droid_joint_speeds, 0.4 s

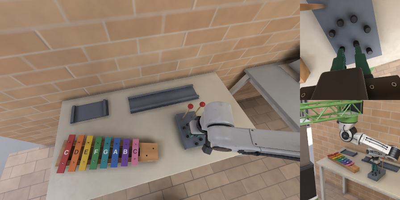R joints 62 76 -129 133 52 -74 79, 657 -5 867, 0 0 -100, 6 -100 0, 23. Torso joints 517. Base. Camera 509 198 1422, 51 3 -86, 5 -100 0

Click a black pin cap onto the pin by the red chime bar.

[0.03, 0.05, -0.02, -0.03, 0.03, 0.07, -0.07, 0.76, 0.002, 0.000, 0.000, 0.000]
